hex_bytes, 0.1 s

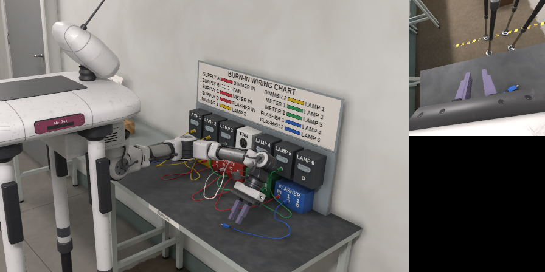R 139 825 1382, -44 81 -39, -66 1 75, 24. Camera 922, 1 35 94, 100 -4 0

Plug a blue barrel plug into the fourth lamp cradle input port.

7F78707FF6FD806949C8B
